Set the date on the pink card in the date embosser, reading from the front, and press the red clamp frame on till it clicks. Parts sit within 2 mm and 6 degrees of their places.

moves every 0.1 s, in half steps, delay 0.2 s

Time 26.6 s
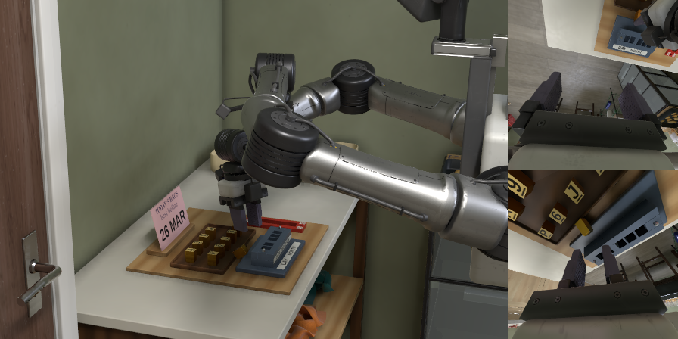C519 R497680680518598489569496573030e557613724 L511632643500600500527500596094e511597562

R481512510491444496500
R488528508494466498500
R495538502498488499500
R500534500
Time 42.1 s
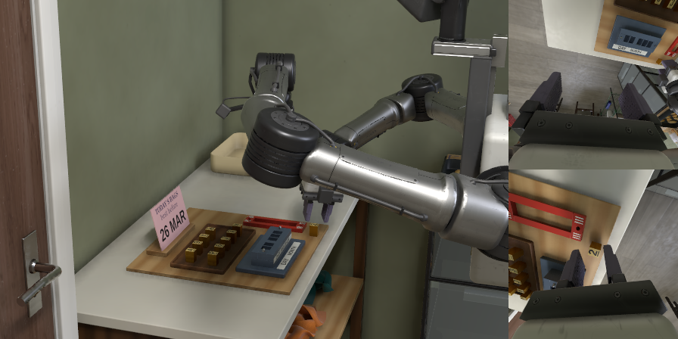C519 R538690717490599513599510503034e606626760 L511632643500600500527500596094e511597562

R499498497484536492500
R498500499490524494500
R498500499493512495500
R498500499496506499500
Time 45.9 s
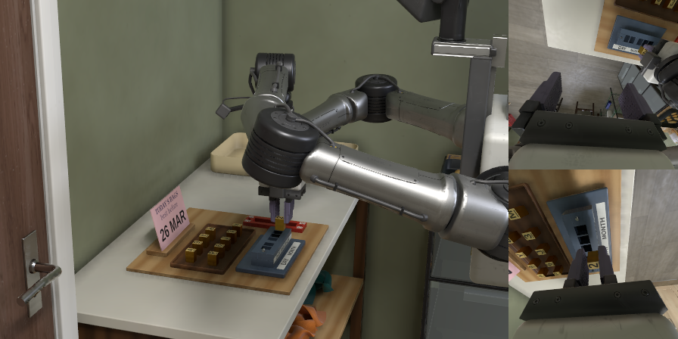C519 R516678684500600500596500470019e574622744 L511632643500600500527500596094e511597562

R480516469
R489518483
R495514496
R500510500
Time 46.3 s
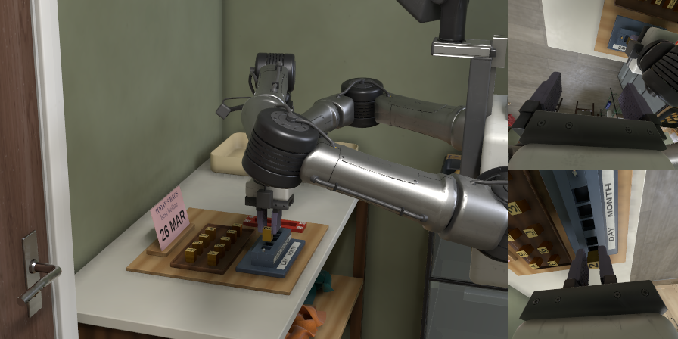C519 R510681675500600500595500470019e565623735 L511631643500600500527500596094e511597562

R502506501
hold
R500500500
hold
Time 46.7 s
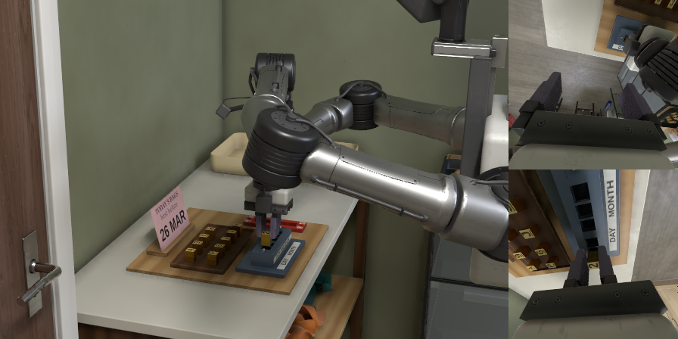C519 R510683675500600500595500470019e564624734 L511632643500600500527500596094e511597562

hold
R500504500
R499510497
R499512497
R500510500
R499514502
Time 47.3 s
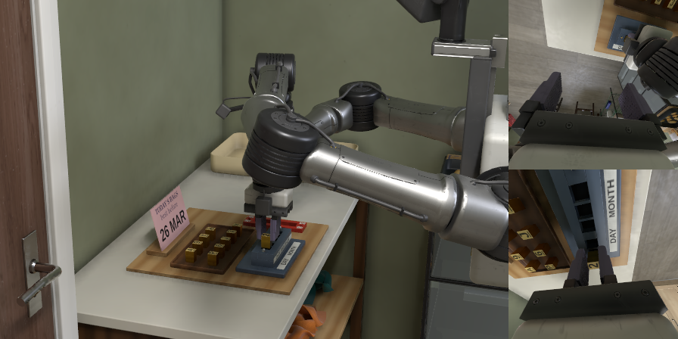C519 R509684674500600500596500470019e564625734 L511632643500600500527500596094e511597562

R500520500
R501516498
R500510500
hold
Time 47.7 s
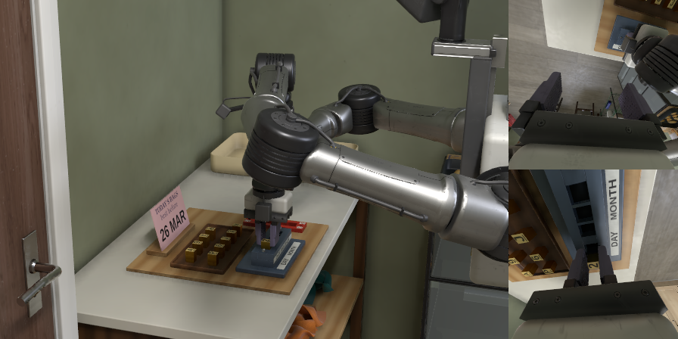C519 R509687675500600500596500470019e564627734 L511632643500600500527500596094e511597562

hold
R500500500500500500515
hold
hold
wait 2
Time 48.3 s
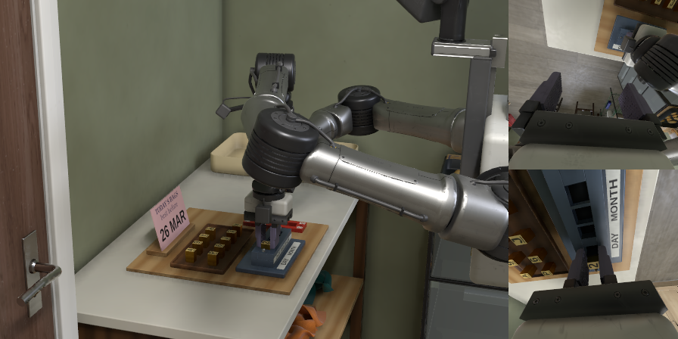C519 R509688675500600500596500470020e564628734 L511632643500600500527500596094e511597562

hold
R500498500
R500482500
R493466502
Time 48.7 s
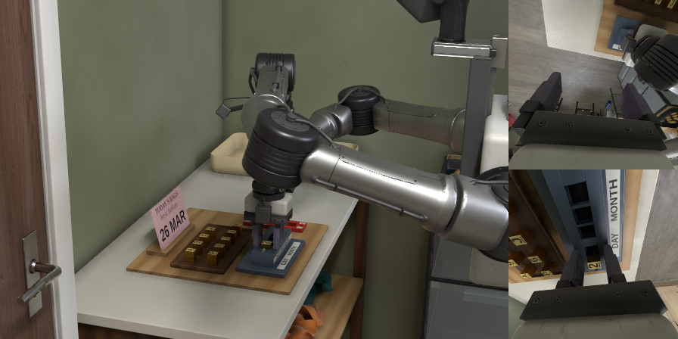C519 R509688675500600500596500470034e564628734 L511632643500600500527500596094e511597562

R464468514
R437480525
R417490532500498500500
R410498533
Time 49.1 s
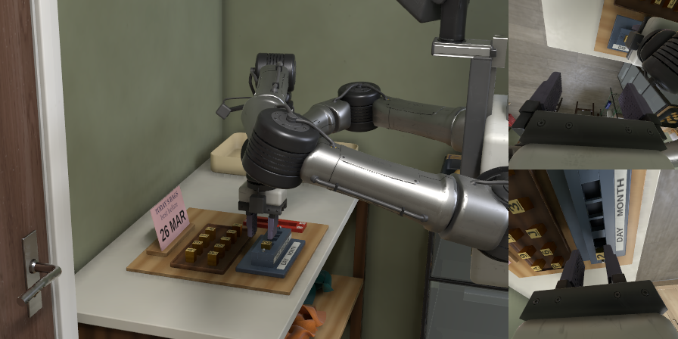C519 R502682678500600500595500470034e562625732 L511632643500600500527500596094e511597562

R420514529
R437526523
R464534514
R487534506502498501500
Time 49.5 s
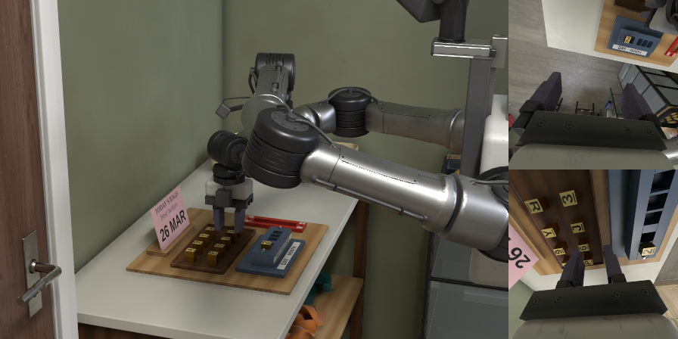C519 R486684684500600500596500471034e557626726 L511631643500600500527500596094e511597562

R499526502
R500512500
R500502500499500502500
R500500500
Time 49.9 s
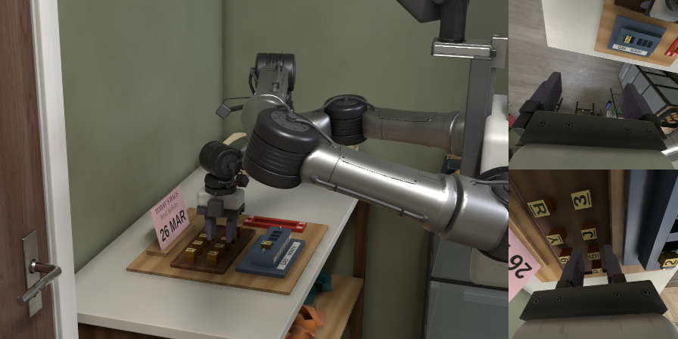C519 R484690685500600500596500472034e555630722 L511632643500600500527500596094e511597562

hold
hold
R500510500
R500520500
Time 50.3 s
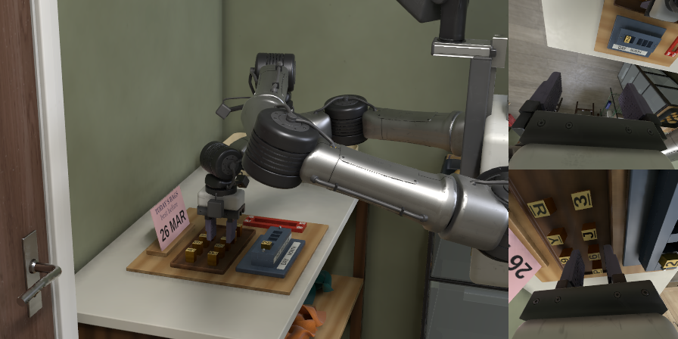C519 R483690685500600500596500472034e555630723 L511632643500600500527500596094e511597562

R500524500e496504494
R498520499500500500480
R498512499
R502508501
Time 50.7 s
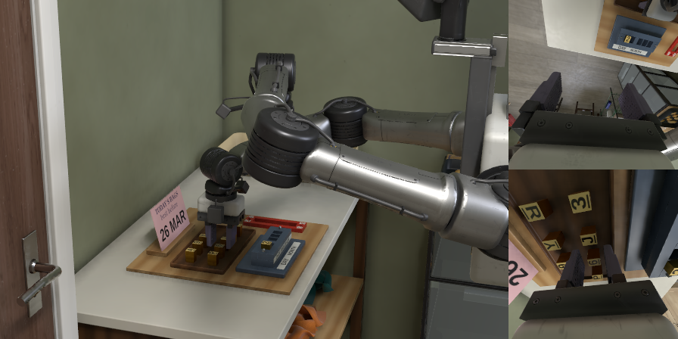C519 R483694685500600500596500472034e555632722 L511631643500600500527500596094e511597562

hold
hold
R498500499
hold
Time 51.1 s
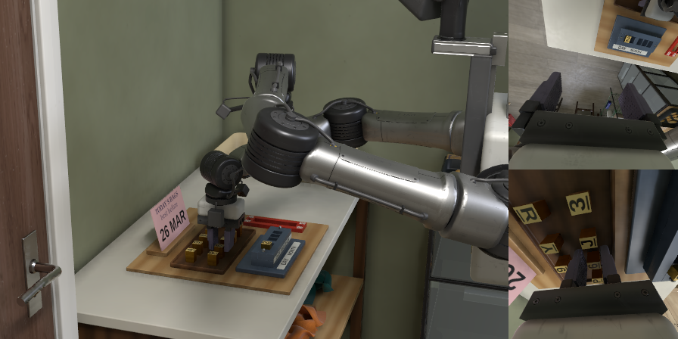C519 R484695685500600500596500472020e555632722 L511632643500600500527500596094e511597562

R500500500
R500500500500500500494
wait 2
R500480500500500500490
R502458501
R506434500
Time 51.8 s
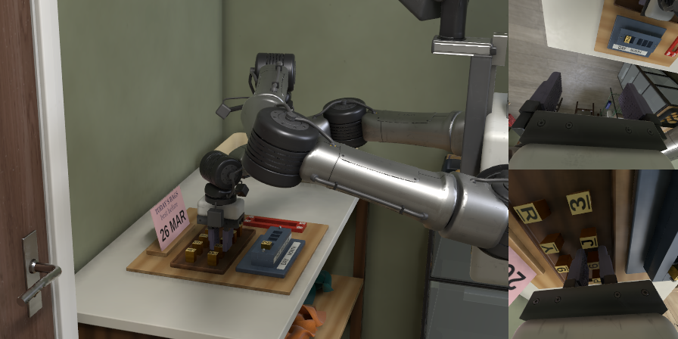C519 R483695685500600500596500472019e555631722 L511632643500600500527500596094e511597562

R520424497
R556442490500502500500
R588472485
R596492484
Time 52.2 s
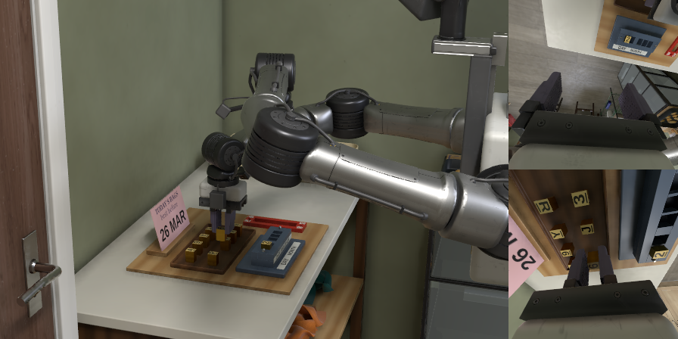C519 R487680684499600500596501472019e558624727 L511631643500600500527500596094e511597562

R588500485
R567508488
R547514490499502497500
R526518495
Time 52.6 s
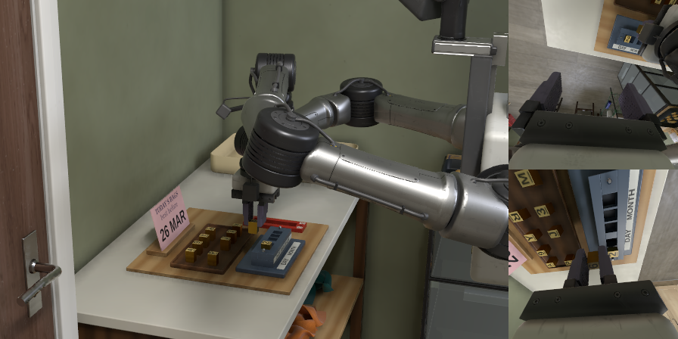C519 R504678681499600500596501471019e565623735 L511632643500600500527500596094e511597562

R510518497
R500512500
R497506501
R499504502
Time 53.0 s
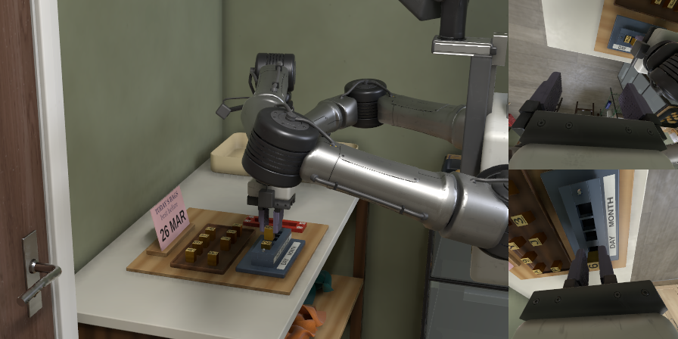C519 R511682679500600500596500470019e567625738 L511632643500600500527500596094e511597562

R500502500
hold
hold
R500504500
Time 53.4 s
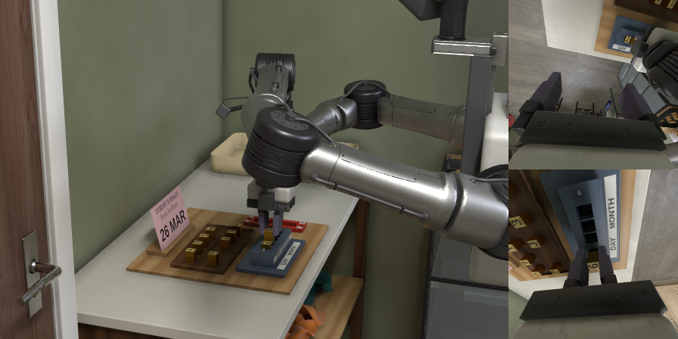C519 R511683680500600500596500470019e567625738 L511632643500600500527500596094e511597562

R500508500
R500510500
R500512500
R500516500
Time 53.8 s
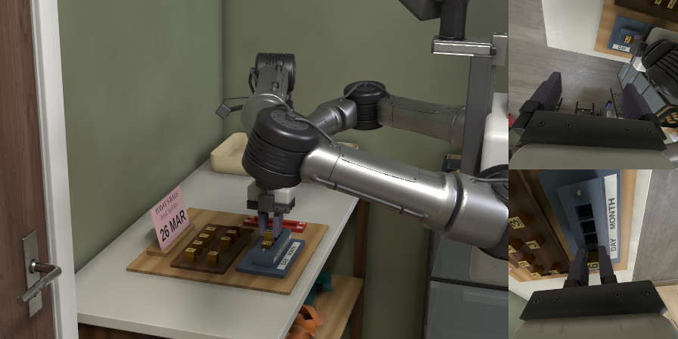C519 R511684680500600500596500470019e567625737 L511632643500600500527500596094e511597562

R501518498
R501514498
R500510500
hold
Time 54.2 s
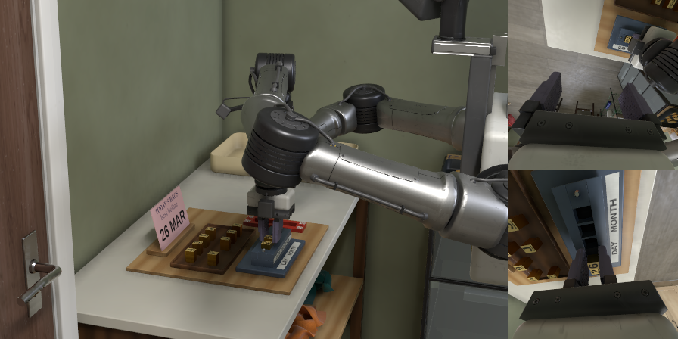C519 R511688679500600500596500470019e567627737 L511632643500600500527500596094e511597562

hold
hold
R500500500500500500515
hold
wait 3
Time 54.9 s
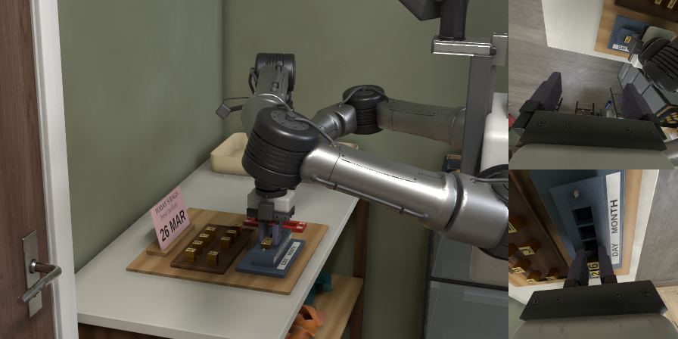C519 R511688680500600500596500470022e567628737 L511632643500600500527500596094e511597562

hold
R500490500
R500474500e499480502
R491466518
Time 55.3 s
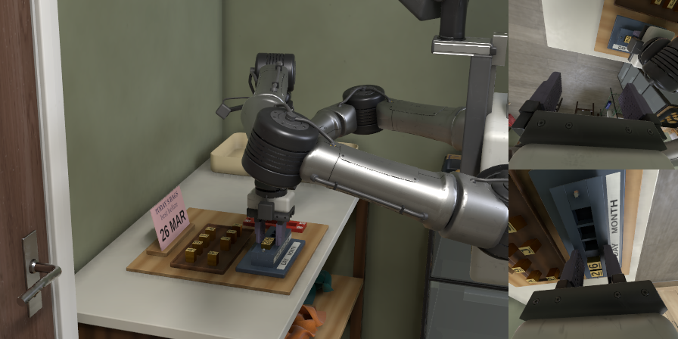C519 R511688679500600500596500470034e567628737 L511632643500600500527500596094e511597562

R475472548
R461482573
R456494586
R452500591
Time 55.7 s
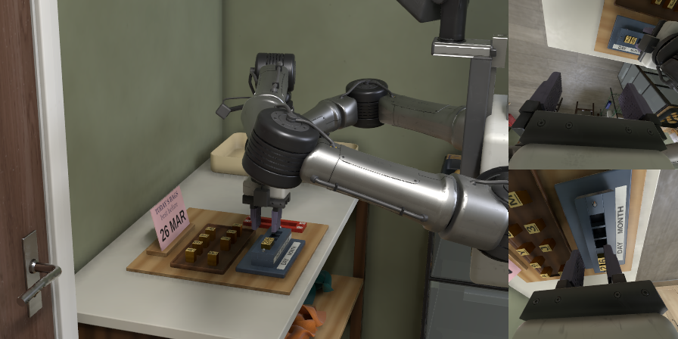C519 R507682686500600500596500470034e568624738 L511631643500600500527500596094e511597562

R451502592
R456506584
R464518570
R474528545
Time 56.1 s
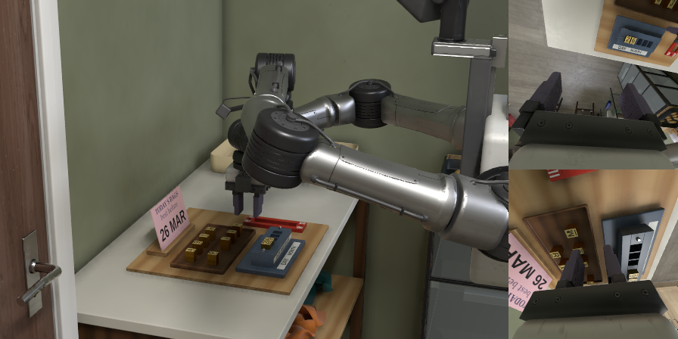C519 R496682709500600500596499470034e571625740 L511631643500600500527500596094e511597562

R488534521
R496530505
R500518500
R500508500
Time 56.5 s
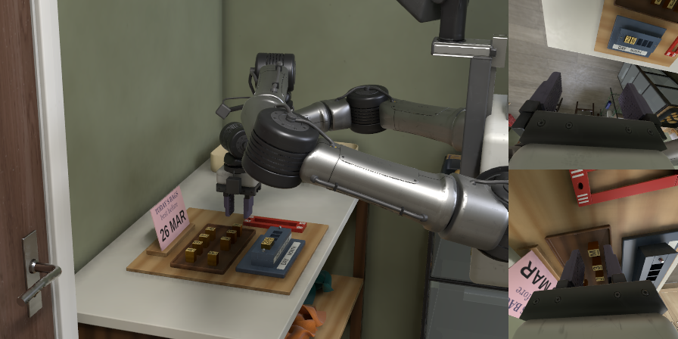C519 R493689715500600500596500470034e570629739 L511632643500600500527500596094e511597562

hold
hold
hold
R500508500
R498518499
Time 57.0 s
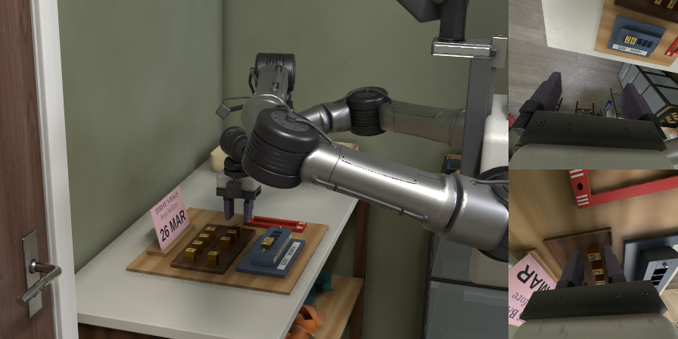C519 R493690715500600500596500470034e569629739 L511632643500600500527500596094e511597562

R498522499
R500520500500500500480
R500514500
R500508500
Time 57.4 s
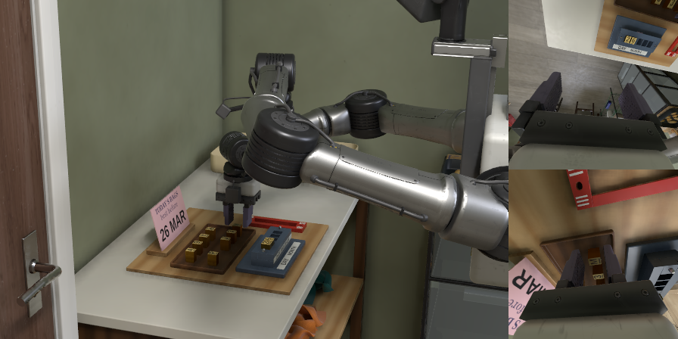C519 R493694715500600500596500470034e569632739 L511632643500600500527500596094e511597562

hold
hold
hold
hold
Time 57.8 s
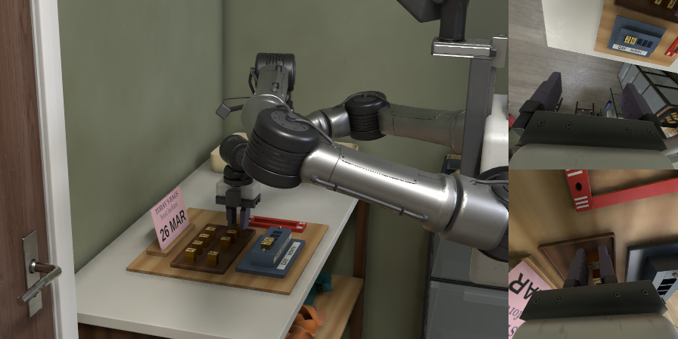C519 R493695715500600500596500470019e569632739 L511632643500600500527500596094e511597562

R500500500500500500494
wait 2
R500482500500500500490
R501462498
R503438497e506464507 Le500500500
R508426490e507460509
R527440465e515466512
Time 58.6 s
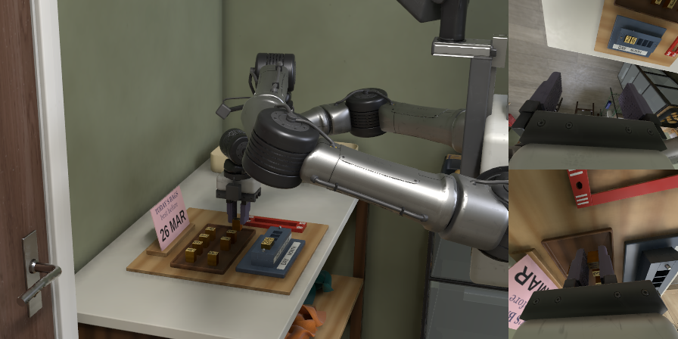C519 R493687714500600500596500470019e570628740 L511632643500600500527500596094e511597562

R546466438
R559486422500500500500
R559496420
R552500428
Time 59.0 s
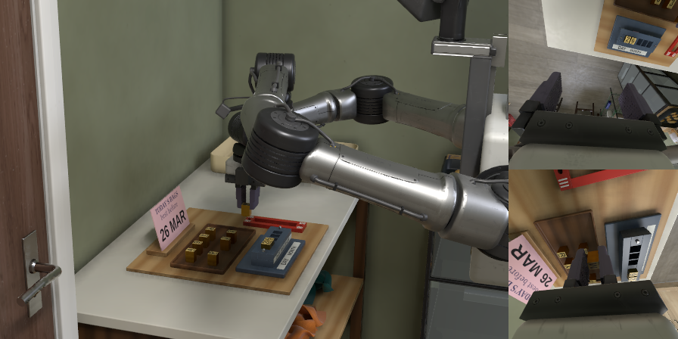C519 R502678703500600500596500470019e573623742 L511632643500600500527500596094e511597562

R546502438
R534508451
R525516465
R514518482
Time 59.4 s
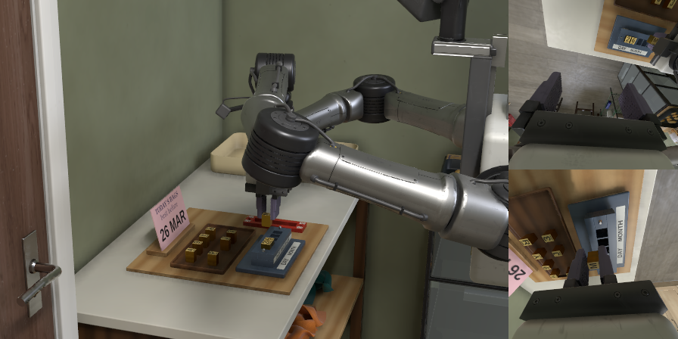C519 R511679690500600500596500470019e573622742 L511632643500600500527500596094e511597562

R505516493
R500512500
hold
R500502500
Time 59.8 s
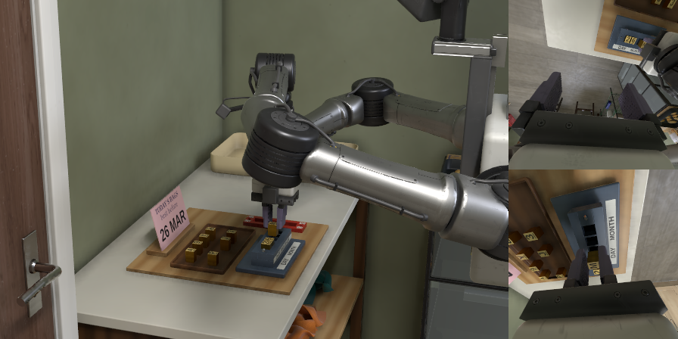C519 R513682686500600500596500470019e572624742 L511632643500600500527500596094e511597562

hold
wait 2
R499504502
R499508502
R500510500
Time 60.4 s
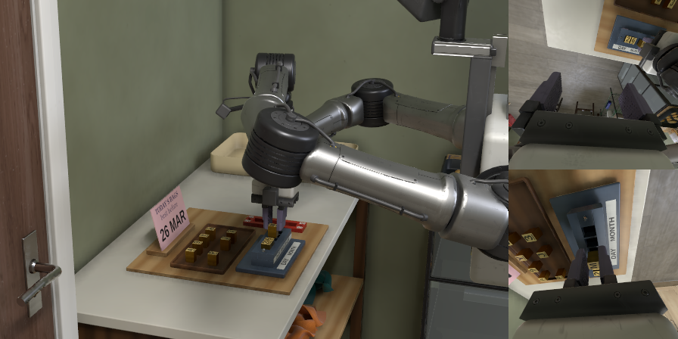C519 R513683686500600500595500470019e572625742 L511632643500600500527500596094e511597562

R500512500
R500516500
R500518500
R500514500e495498496
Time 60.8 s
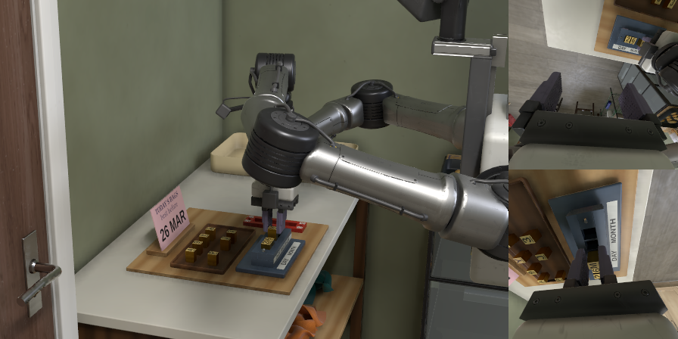C519 R513685687500600500595500470019e572626742 L511632643500600500527500596094e511597562

R500510500e500498500
hold
hold
hold
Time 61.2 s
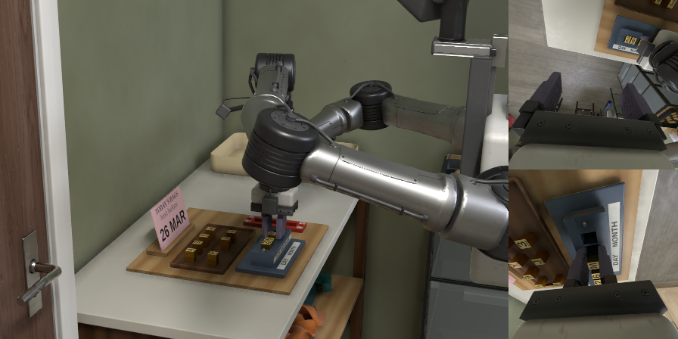C519 R513688687500600500595500470019e572627741 L511631643500600500527500596094e511597562

R500500500500500500515
hold
hold
hold
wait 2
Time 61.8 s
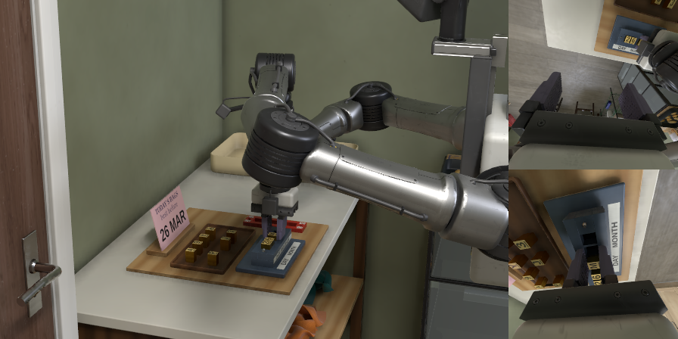C519 R513688687500600500595500470025e572627741 L511632643500600500527500596094e511597562

R500492500
R500476500
R482468497
R454470491
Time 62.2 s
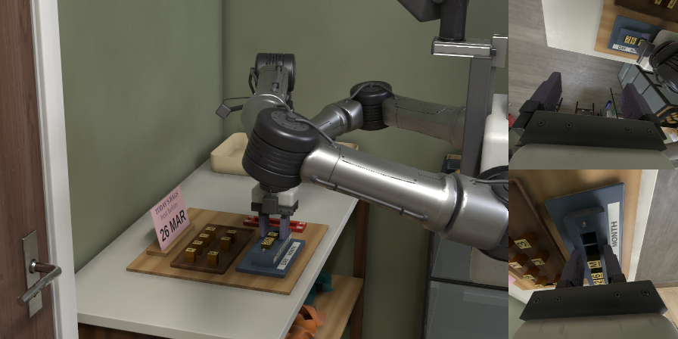C519 R513687687500600500595500470034e572627742 L511632643500600500527500596094e511597562

R429480485
R412492483
R408500483
R406500482500498500500
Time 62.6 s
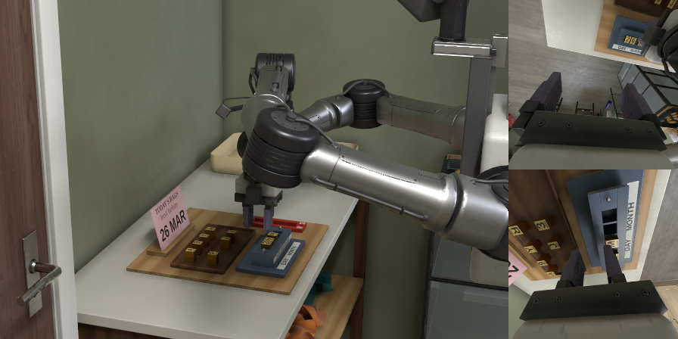C519 R499682684500600500595500470034e563625733 L511632643500600500527500596094e511597562

R407500481
R407502481
R416510484
R432522486
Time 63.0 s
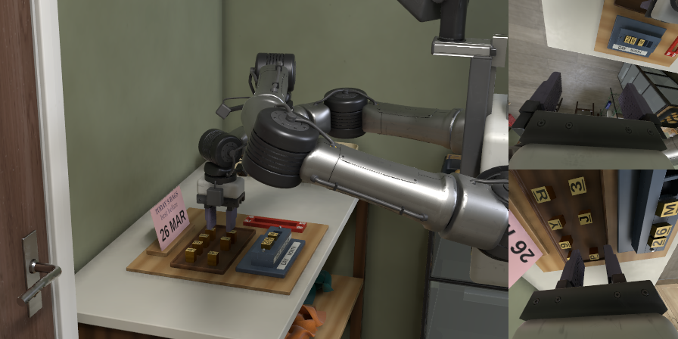C519 R479682681501600499596499471034e551627717 L511631643500600500527500596094e511597562

R454530491
R478534496501498503500
R493528502
R499516504
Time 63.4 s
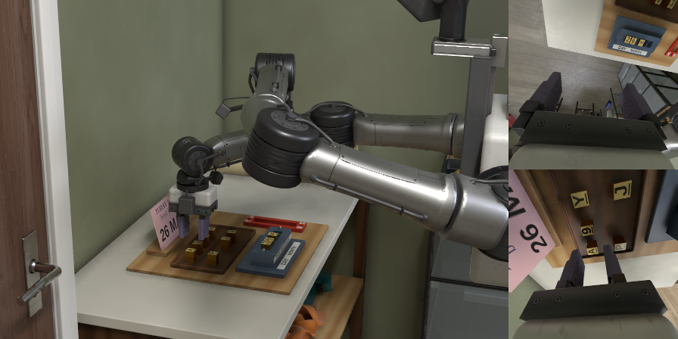C519 R468686679501600500596499471034e545630705 L511631643500600500527500596094e511597562

R500508500
hold
hold
hold
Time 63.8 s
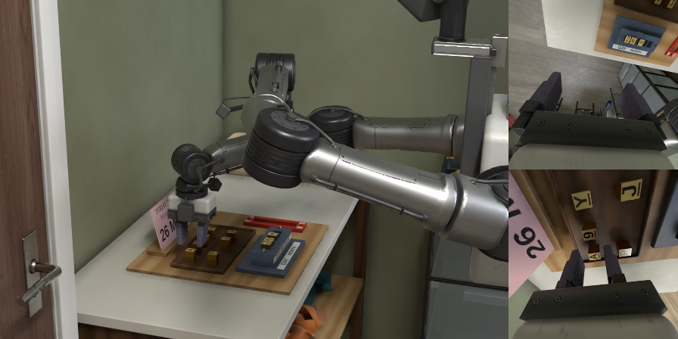C519 R468690679500600500596500472034e545632703 L511631643500600500527500596094e511597562

R500510500
R498518499500502500500
R501522498
R501520498500500500480
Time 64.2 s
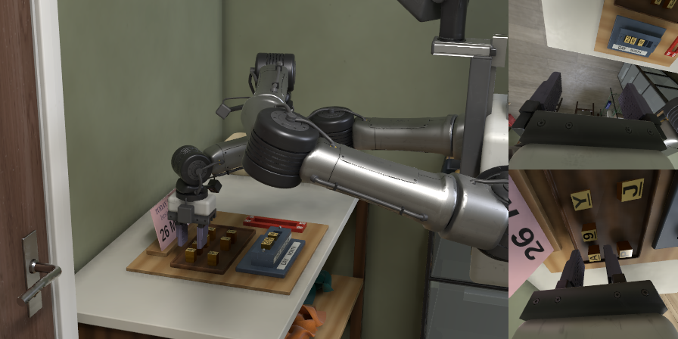C519 R468692679500600500596500471034e545633703 L511632643500600500527500596094e511597562

R500514500
R500508500
hold
R500500500
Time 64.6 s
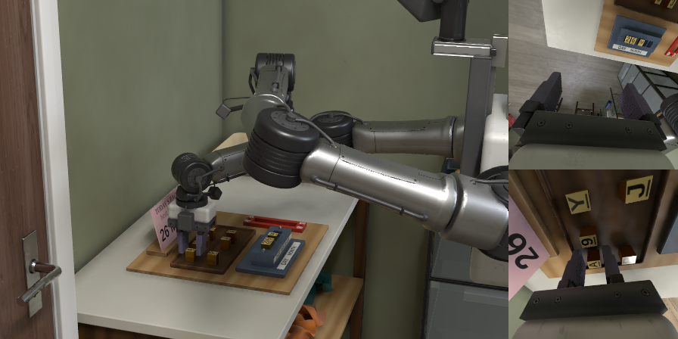C519 R468695678500600500596500471022e545635702 L511632643500600500527500596094e511597562

hold
hold
R500500500500500500494
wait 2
R500482500500500500490
R500460500
R503436503
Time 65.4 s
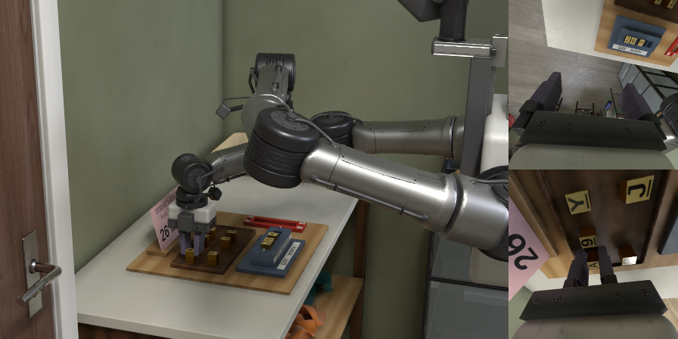C519 R468695678500600500596500471019e545634703 L511632643500600500527500596094e511597562

R515424506
R548440515
R579466523
R598488530e556478599 Le500502500
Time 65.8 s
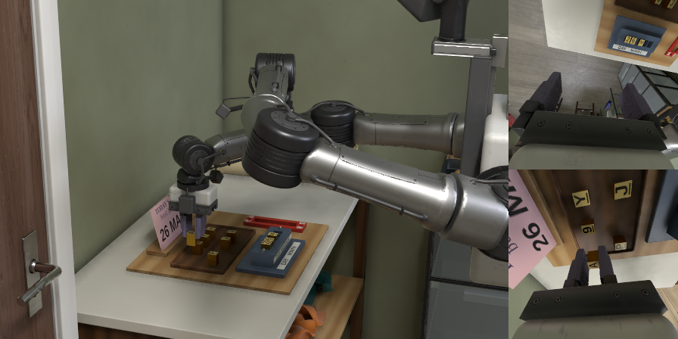C519 R470681679499600500596501471019e548626711 L511631643500600500527500596094e511597562

R602498529499502497500e562486593
R600502529e562490582
R599502528
R592502528
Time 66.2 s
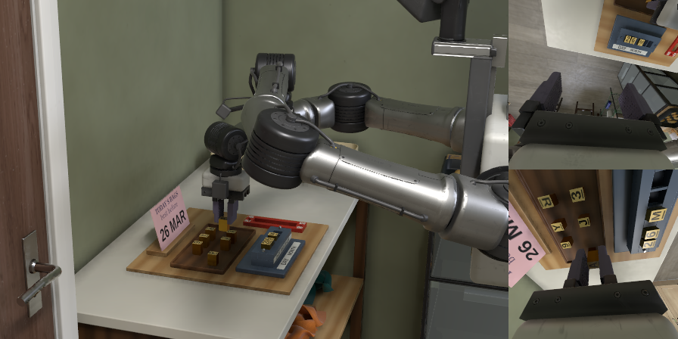C519 R491678685499600500596501471019e562623731 L511631643500600500527500596094e511597562

R579502523
R560510517
R542516512
R523518507
